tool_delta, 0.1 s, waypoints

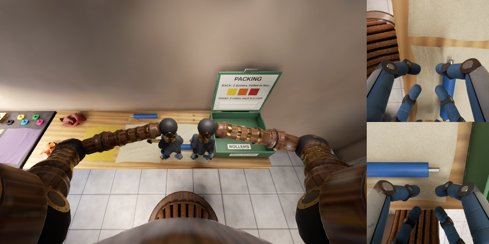R 102 804 320, 0 100 0, 70 0 -71, 49, tips 0 -35 178, 33 0 179, 0 33 179, -33 0 179. L -66 803 321, 0 100 0, -70 0 71, 48, tips 0 35 178, 33 0 179, 0 -33 179, -35 0 179. Base. Head 0 56. Camera 873, 0 83 56, 100 0 0

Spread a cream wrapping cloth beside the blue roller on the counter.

R500500500500500498494t500502500i499500500m500499500r501500500 L500500499500500501494t500499500i499500500m500501500r501500500 B500500500 E502499
